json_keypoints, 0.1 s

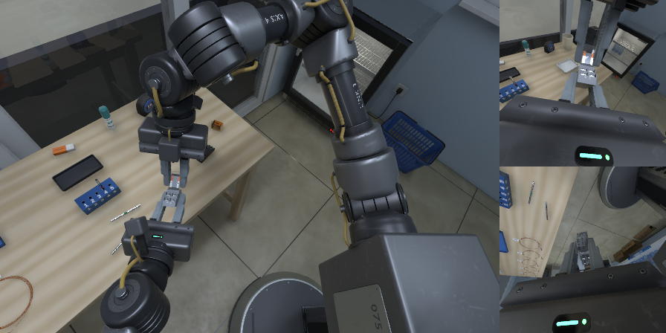R 466 -312 309, 3 36 -93, -99 10 1, 20. L 469 -280 278, -10 -94 -34, -99 11 0, 23. Camera 396 -64 790, -14 -51 -85, -99 3 15
{"right": {"points": [462.4, -355.4, 421.2, 485.9, -313.8, 309.3, 445.8, -309.7, 309.6]}, "left": {"points": [481.2, -168.2, 318.9, 447.9, -278.2, 278.2, 490.3, -282.7, 278.1]}}

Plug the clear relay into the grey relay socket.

{"right": {"points": [462.4, -357.1, 423.3, 476.2, -314.9, 311.4, 456.2, -312.8, 311.5]}, "left": {"points": [481.8, -165.2, 317.1, 459.5, -276.1, 276.0, 479.4, -278.3, 275.9]}}
